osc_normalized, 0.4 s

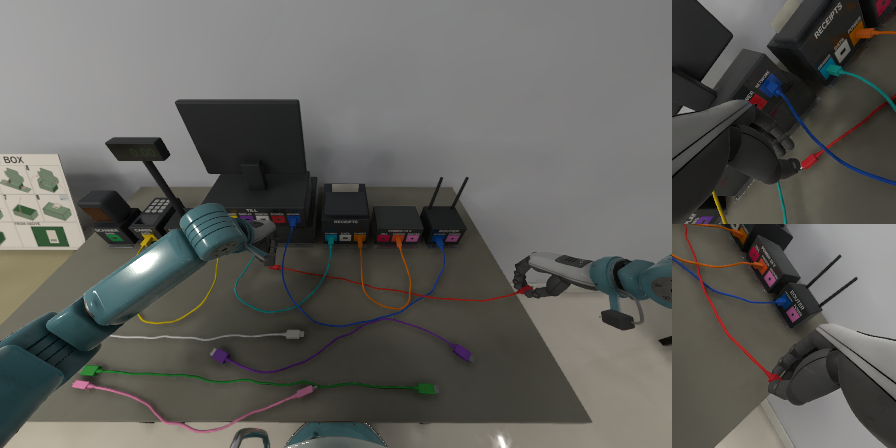R 396 -427 57, 1 -3 -100, 93 36 0, 6, tips 16 36 124, 21 57 126, 4 57 125. L 482 167 66, 0 5 -100, -99 16 1, 14, tips 15 -33 124, 21 -62 125, 4 -63 125. Base. Head 0 46. Camera 148 0 518, 70 0 -72, 0 -100 0

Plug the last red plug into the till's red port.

[0.000, 0.000, 0.000, 0.000, 0.000, 0.000, 1.00, 0.000, 0.000, 0.000, 0.000, 0.000, 0.000, 0.000, 0.000, 0.000, 0.012, -0.020, -0.260, 0.006, 0.005, -0.027, 0.64, 0.000, 0.011, -0.002, 0.000, -0.006, -0.001, 0.000, 0.000, 0.000, 0.000, 0.000, 0.000, 0.000, 0.000]
